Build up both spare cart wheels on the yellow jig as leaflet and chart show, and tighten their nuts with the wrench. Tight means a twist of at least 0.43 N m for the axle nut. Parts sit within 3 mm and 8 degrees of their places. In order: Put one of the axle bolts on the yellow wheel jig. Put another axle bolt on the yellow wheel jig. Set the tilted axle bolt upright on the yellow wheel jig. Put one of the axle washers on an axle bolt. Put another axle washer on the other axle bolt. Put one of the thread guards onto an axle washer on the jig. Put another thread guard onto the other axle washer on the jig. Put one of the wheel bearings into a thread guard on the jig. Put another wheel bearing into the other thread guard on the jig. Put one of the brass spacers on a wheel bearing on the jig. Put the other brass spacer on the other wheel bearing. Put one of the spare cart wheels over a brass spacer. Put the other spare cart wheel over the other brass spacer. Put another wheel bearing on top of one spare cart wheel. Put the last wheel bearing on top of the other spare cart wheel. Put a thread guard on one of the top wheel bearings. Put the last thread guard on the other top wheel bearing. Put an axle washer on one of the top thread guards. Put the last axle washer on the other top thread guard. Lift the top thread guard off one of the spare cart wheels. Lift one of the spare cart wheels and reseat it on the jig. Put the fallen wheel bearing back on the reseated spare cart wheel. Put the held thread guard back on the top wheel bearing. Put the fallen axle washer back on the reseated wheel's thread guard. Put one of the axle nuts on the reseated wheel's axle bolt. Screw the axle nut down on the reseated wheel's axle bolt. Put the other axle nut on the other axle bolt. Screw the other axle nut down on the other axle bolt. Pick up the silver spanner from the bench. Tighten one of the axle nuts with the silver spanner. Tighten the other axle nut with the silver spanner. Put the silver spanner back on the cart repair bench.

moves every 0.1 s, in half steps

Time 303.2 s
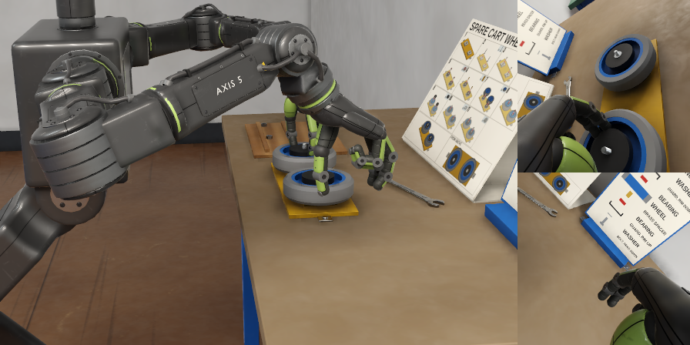C518 R528597527500600501593499536065t515507624i524587625m507587625r490540566l479539559e445571476 L517618641500600500443500582052t514486624i524419626m506420625r490460563l479461557e465573727

L499486502t501488499r500500497
L499484502r500500497l500500498
L499482502r500500497l500500498
L497480500
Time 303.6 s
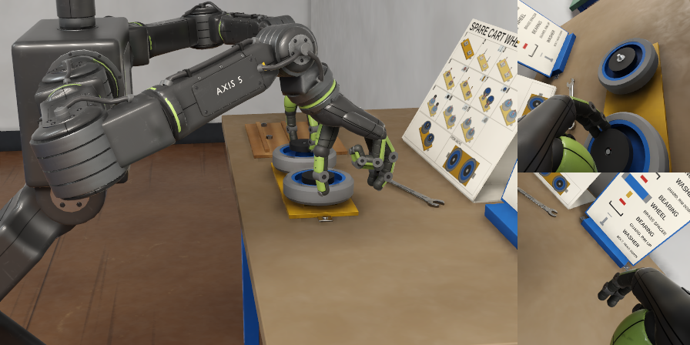C518 R528597527500600501593499536065t515507624i524587625m507587625r490540566l479539559e445571476 L517615641500600500443500582052t514486624i524420625m506420625r490460559l479460554e465572727

L497478500r500499497l500499498
L499474502
L499476502
Lt502488499r499499499l500499499
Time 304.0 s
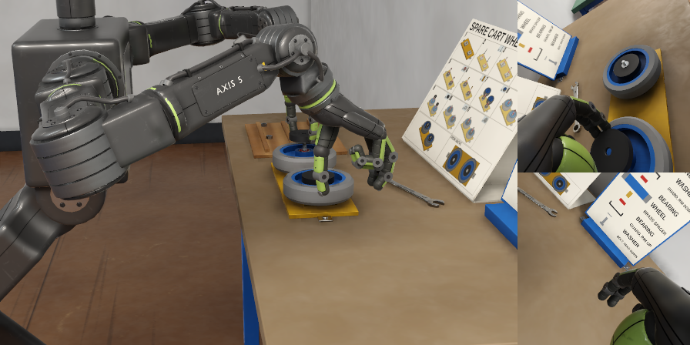C518 R528597527500600501593499536065t515507624i524587625m507587625r490540566l479539559e445571476 L517611641500600500443500582052t515486624i524420625m506420625r490459557l479460552e465571727

hold
hold
Rt500499500i499502500 Lr500499499l500499499
Rt500489500i499514497m499508499r500499505l500500501
Rt497474496i499529491m499518497r498509529l501499515
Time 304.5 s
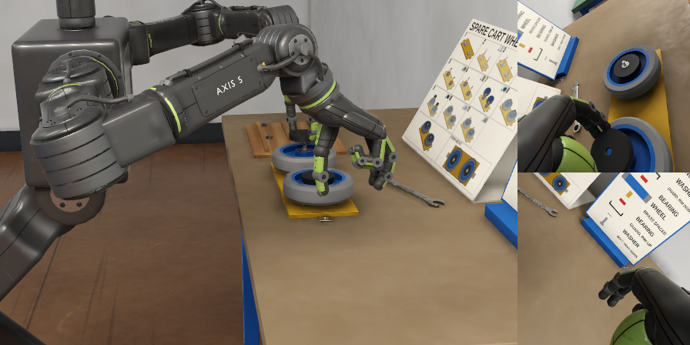C518 R528597527500600501593499536071t515504625i523591625m506588625r490540567l479539560e445571476 L517611641500600500443500582052t515487624i524420625m506420625r490458556l478458551e465570727

Rt498466487i498532487m498534488r495543547l497520540
Rt502469482i498526486m498533485r494580534l492562538
Rt501483486i498516489m499521489r498572511l489583507
Rt500493493i499508494m499511493r502542493l494562484
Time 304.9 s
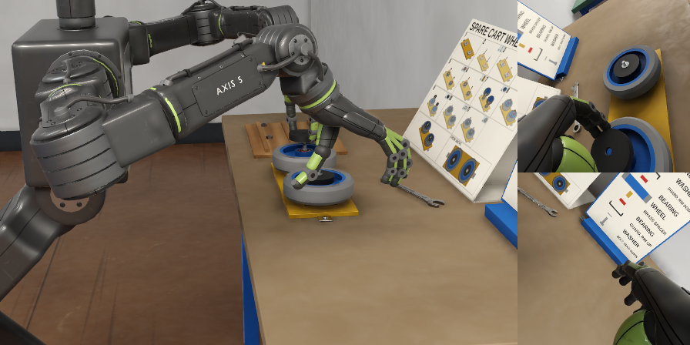C518 R528597527500600501593499536096t515466609i521627609m504626611r485611614l471597604e445571476 L517611641500600500443500582052t515487624i524420625m506420625r490457556l478458551e465570727

Rt500498498r503516493l499527481 Lt500487499r500499500
Rr502510494l500508491
R496498519500498500500t501502502i500499501m500499501r501503500l501500501 L510498510e501494498
R494500548501496498500t500510507i500494504m500496502e521496506 L534496525e500494500
